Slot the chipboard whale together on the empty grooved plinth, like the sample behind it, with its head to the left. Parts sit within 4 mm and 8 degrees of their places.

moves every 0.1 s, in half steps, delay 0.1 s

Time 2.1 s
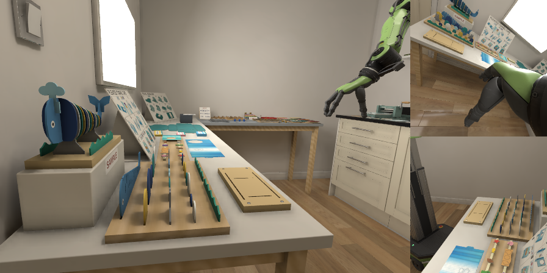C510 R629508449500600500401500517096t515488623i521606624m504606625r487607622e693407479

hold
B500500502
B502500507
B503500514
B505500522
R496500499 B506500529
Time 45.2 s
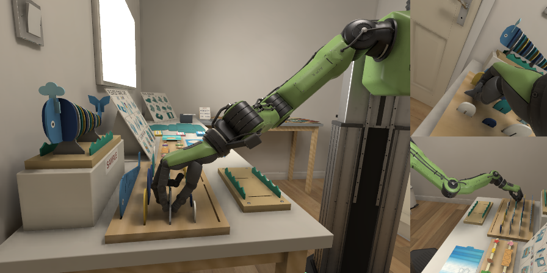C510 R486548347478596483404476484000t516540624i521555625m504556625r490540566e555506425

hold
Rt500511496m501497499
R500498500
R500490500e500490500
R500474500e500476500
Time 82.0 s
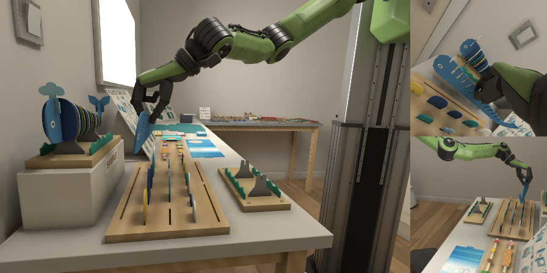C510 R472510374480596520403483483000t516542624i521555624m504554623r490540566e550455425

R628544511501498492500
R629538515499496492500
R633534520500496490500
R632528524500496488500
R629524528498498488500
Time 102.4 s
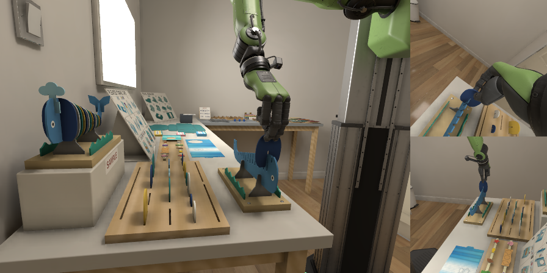C510 R536514366502600504524504403000t515541623i522555624m504554625r490540566e533407429

R502448502e500454500
R502456502e500456500
R500472502e500468500
hold
R500500500
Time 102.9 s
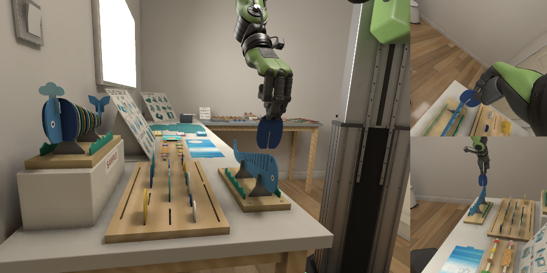C510 R536503366502600505524504403000t514541623i522556625m503554625r490540566e533396429

hold
hold
hold
hold
hold
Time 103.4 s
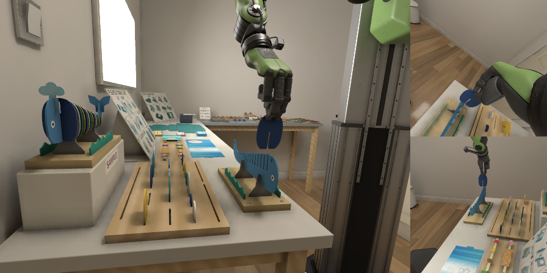C510 R536503366502600504524504403000t514541623i522556625m503554625r490540566e533396429

hold
hold
hold
hold
hold
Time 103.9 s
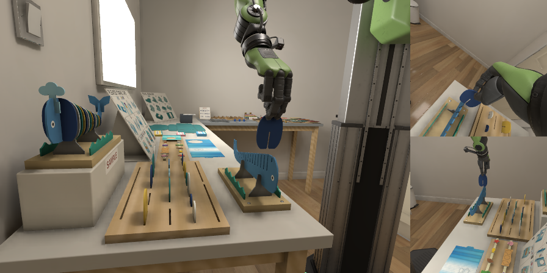C510 R536503366502600504524504403000t514541623i522556625m503554625r490540566e533396429

hold
hold
hold
R499498504490500498500
R499496506482498497500
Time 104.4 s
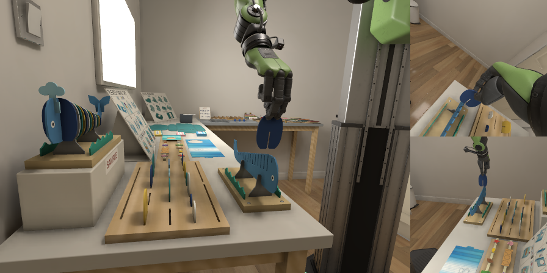C510 R536503366502600504524503403000t514541623i522556625m503554625r490540566e533396429

R501496504480498499500
R502496502486500500500
R502498500492500499500
hold
hold
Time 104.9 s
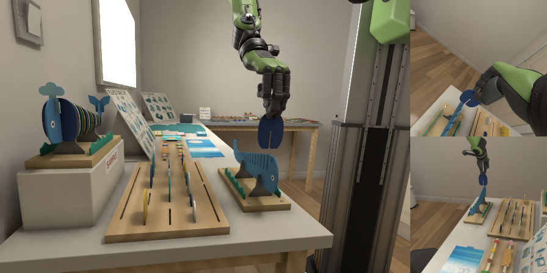C510 R536502366504600491525490404000t514541623i522556625m503554625r490540566e533403440

hold
hold
hold
R502498498
hold
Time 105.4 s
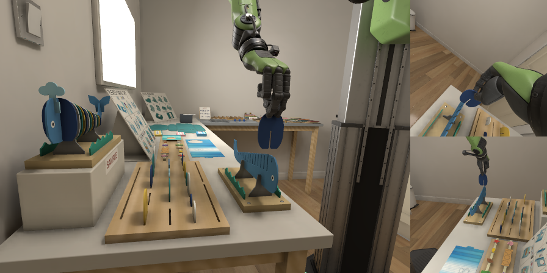C510 R536502366504600491525490404000t514541623i522556625m503554625r490540566e533403441

hold
hold
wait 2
R500504498
R500516498e500518500
R500534500e500534502
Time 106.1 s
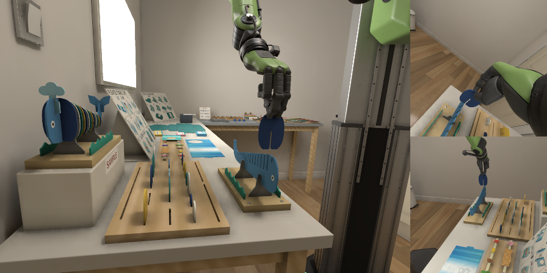C510 R537503366503600491525491404000t514541623i522556625m503554625r490540566e533403440

R500546500e500544502
R500550500e500548502
R500542498e500544500
R500528498e500530500
hold
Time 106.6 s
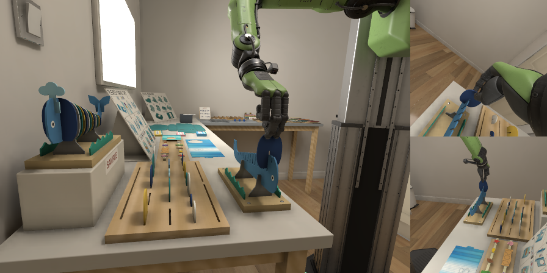C510 R536514366504600491525490404000t514541623i522556625m503554625r490540566e533414441

hold
hold
hold
hold
hold
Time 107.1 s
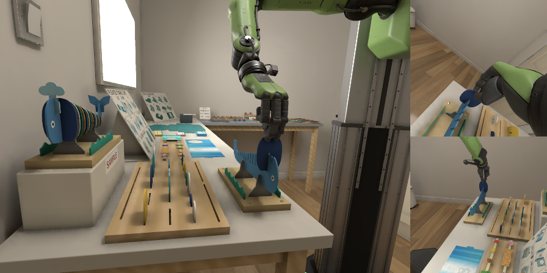C510 R536515366503600491525490404000t514541623i522556625m503554625r490540566e533415440

hold
hold
hold
R500502500
R500508500
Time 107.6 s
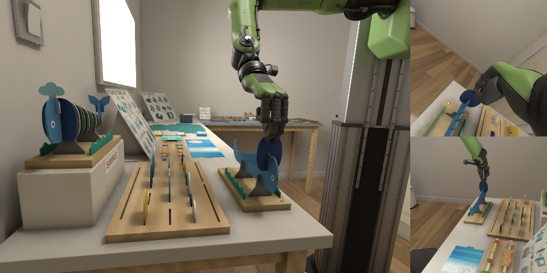C510 R536515366504600491525490404000t514541623i522556625m503554625r490540566e533415441

R500512500e500514500
R500512498e500514500
hold
hold
R502498500
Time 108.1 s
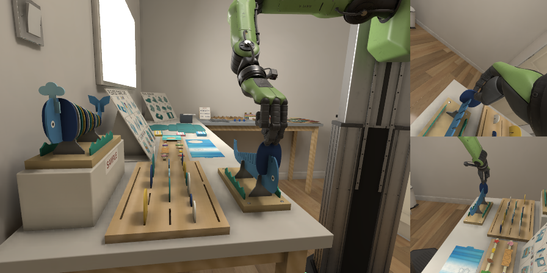C510 R536517366504600491525490404000t514541623i522556625m503554625r490540566e533418440

hold
hold
hold
hold
hold
hold
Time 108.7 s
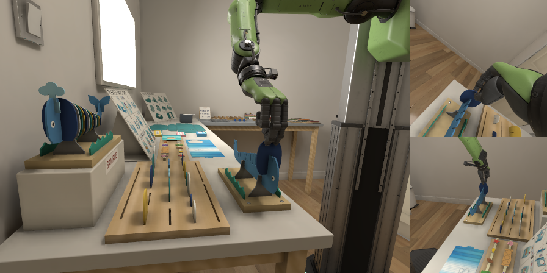C510 R536517366504600491525491404000t514541623i522556625m503554625r490540566e533417440

R500506500
R500518500e500520502
R500528500e500530502
R500528500e500528500
R500516500
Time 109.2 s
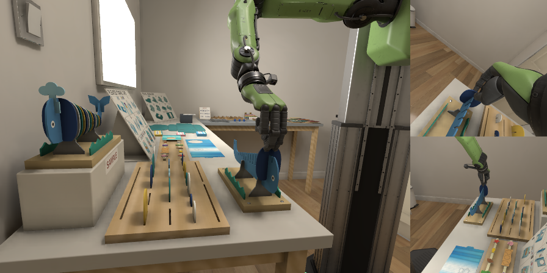C510 R536521366503600491525490404000t514541623i522556625m503554625r490540566e533421441

hold
hold
hold
hold
hold
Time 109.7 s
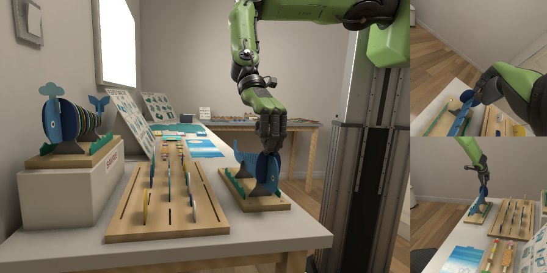C510 R536523366503600491525491404000t514541623i522556625m503554625r490540566e533423441

hold
Rt499496500i500502500m500503500
Rt499497500
Rt499497499i499503500m501503500
Rt499498500m500503500
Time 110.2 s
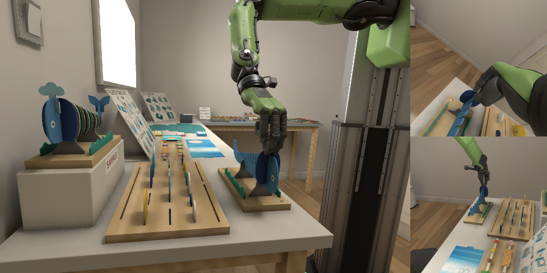C510 R536523366503600491525491404003t514539623i522557625m503557625r490540566e533423441

Ri500503500
Rt499499501i500501500m500503500
Rt500499501
Rt500499501i499498500
hold
Ri500499500
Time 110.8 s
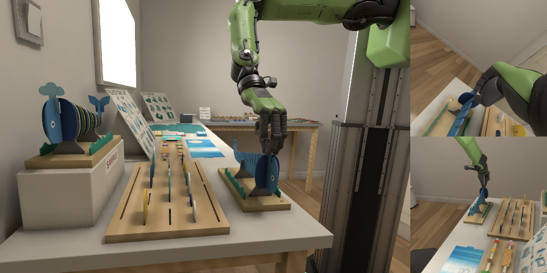C510 R536523366503600491525491404009t513536624i521559625m504561625r490540566e533423441

Ri500501501
hold
R498498498t502496500i503502500m502500500
R491492490498502498500
R478484484498508498500
R451476480497520493500
R424472483498534489500
R402488504498546488500
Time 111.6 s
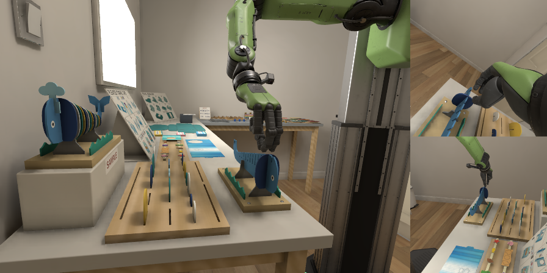C510 R531519363505599490518489402014t515532624i524561625m506561625r490540566e533422440

R390506530498554488500
R388522550500558488500
R392526563502558490500
R399528570502556490500
R404526577501556492500
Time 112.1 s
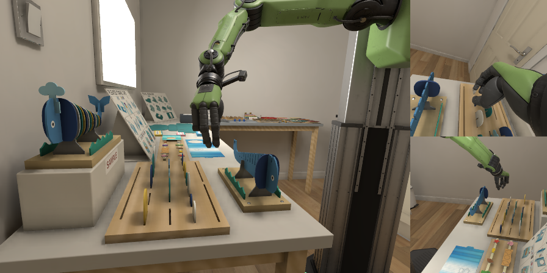C510 R503521371511598485469489406014t515532624i524561625m506561625r490540566e533428446

R407524584501556492500
R410520588501556494500
R414516591499556494500
R419512596499556496500
R426510601499556496500
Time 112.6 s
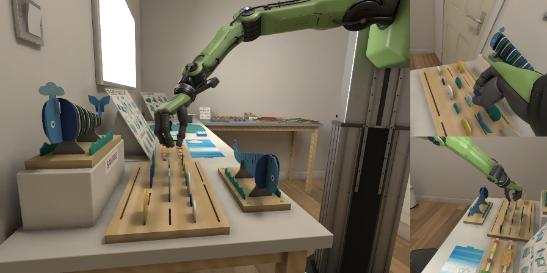C510 R478527394509597480425493434014t515532624i524561625m506561625r490540566e535434453

R434508603499554496500
R448506595498548498500
R462506581496540497500
R476504559498530498500
R488504538500520500500
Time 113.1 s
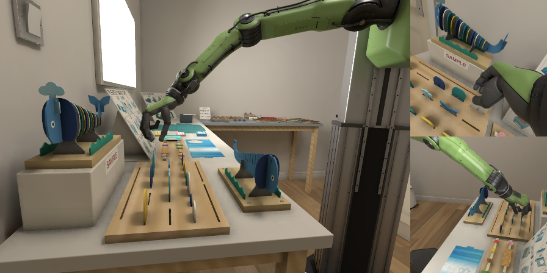C510 R462529419503597474403496474014t515532624i524561625m506561625r490540566e537437458

R495502517
R499502508500504500500
hold
hold
hold
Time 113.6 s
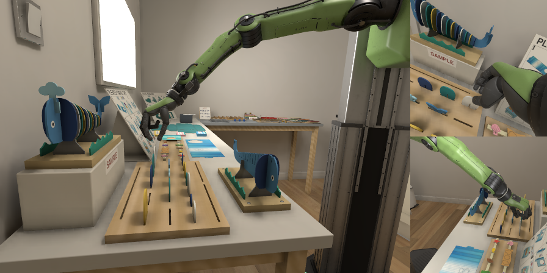C510 R460530425500596474401496484014t515532624i524561625m506561625r490540566e537437459

hold
R500500500
R500510500e500510500
R500526500e500526500
R500538500e500540500
R500540500e500540500
R500530500e500530500
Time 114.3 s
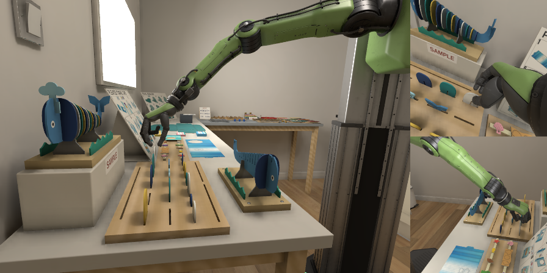C510 R460534425501596474401496484014t515532624i524561625m506561625r490540566e537442459

hold
hold
hold
hold
hold
Rt500503501i498498500m499497500
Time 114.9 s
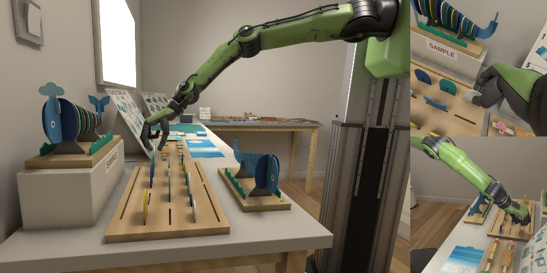C510 R460538425501596474401496484014t515532624i524561625m506561625r490540566e537446459

Rt500504500
Rt500505500i499498500m499497500
Rt501507499i499497500m499497500
Rt501507499m499496499
Rt501506499i499496499m500496499
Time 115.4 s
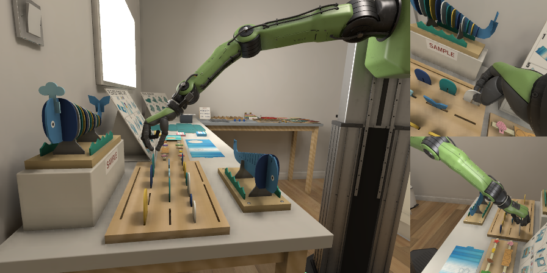C510 R460538425501596474401496484005t515537624i522558625m505557625r490540566e537446459

Rt501504499i499495499m500496498
Rt501506498i500495498m500495498
Rt501508497i500495498m500495497
Rt501510496i500495498
Rt501511496
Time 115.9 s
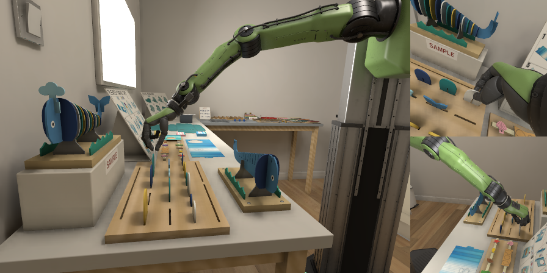C510 R460538425501596474401496484000t516541624i521555624m504554624r490540566e537446459

Rt500511496i499495498
R500498500
R500490500e500492500
R500476500e500478500
R502460500e498462498
R502448500e499452496
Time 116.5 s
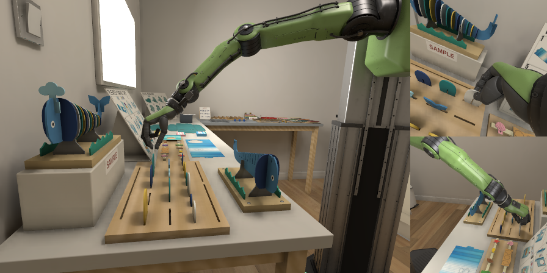C510 R460536425501596474401496484000t515541624i521555624m504555624r490540566e537444459

R502440500e497446493
R504444501e497450495
R504450501e500454498
R506452501e500456500
R506450501e500456500
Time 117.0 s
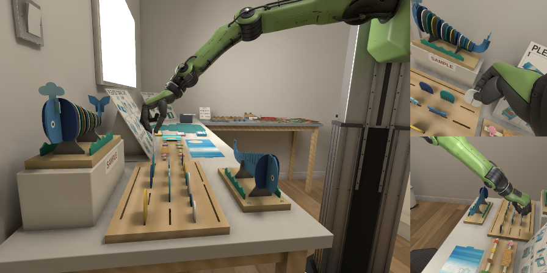C510 R460523425502597474401497484000t515541624i521555624m504554624r490540566e537431458

R506458499e502458502
R506472501e503470507
hold
hold
hold
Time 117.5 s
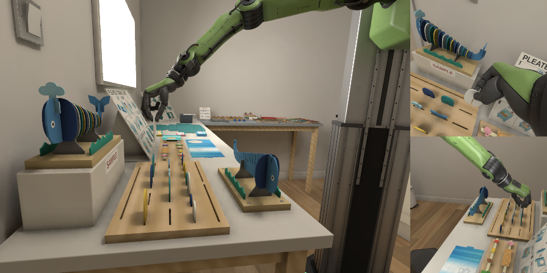C510 R461514425501596474401496484000t515541624i521555624m504554624r490540566e537422459

R498498498
hold
R506500491500494500500
R521504471500482498500
R539506448503468496500
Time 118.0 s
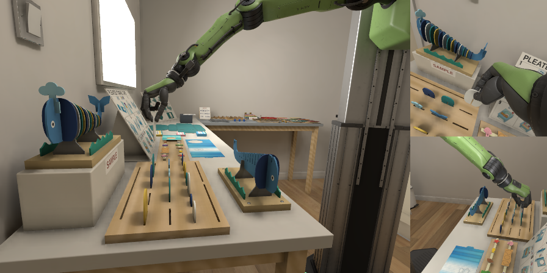C510 R461514424501596474402496482000t515541624i521555624m504554624r490540566e537422459

R555504424503454494500
R569502414501446494500
R577498414499442494500
R581494418499440496500
R584490423496442497500
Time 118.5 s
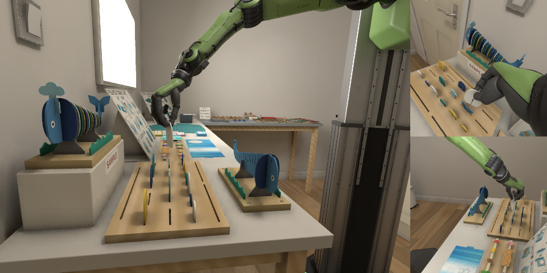C510 R477515405515596479417501444000t515541624i521555624m504554624r490540566e536421456

R587486425496442497500
R593482428496442497500
R596480433496442497500
R598476437496442499500
R599474441494442499500
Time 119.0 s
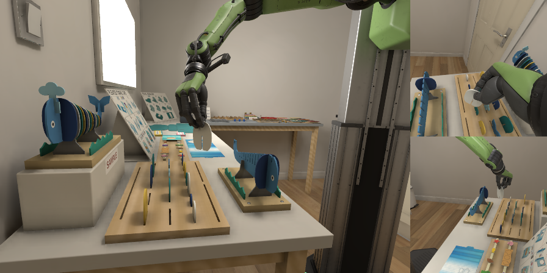C510 R501512386526596488458500409000t515541624i521555624m504554624r490540566e534416450

R603472444494444499500
R600470450494446499500
R587472462496452499500
R569478473496462499500
R549484484496476499500
